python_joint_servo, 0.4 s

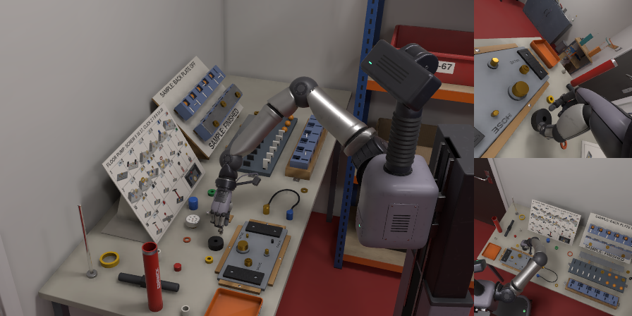R joints 128 39 18 98 -1 -31 -92, 489 -155 65, 0 0 -100, 30 95 1, 16, tips 13 21 104, 13 61 105, 5 37 61, -8 34 54. Torso joints 702. Base. Camera 400 1149 1126, 3 -85 -53, -100 -4 0
arm.servo_j([2.242, 0.680, 0.307, 1.716, -0.012, -0.542, -1.607])
arm.gripper.move(0.016)
arm.move_thumb(0.013, 0.021, 0.104)
arm.move_index(0.013, 0.061, 0.105)
arm.move_middle(0.005, 0.037, 0.061)
arm.move_ring(-0.008, 0.034, 0.054)
torso.move(0.702)
base.move(0.000, 0.000, 0.000)

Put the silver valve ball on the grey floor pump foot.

arm.servo_j([2.090, 0.770, 0.332, 1.281, -0.019, -0.872, -1.713])
arm.gripper.move(0.025)
arm.move_thumb(0.013, 0.013, 0.105)
arm.move_index(0.013, 0.066, 0.105)
arm.move_middle(0.005, 0.037, 0.062)
arm.move_ring(-0.008, 0.034, 0.055)
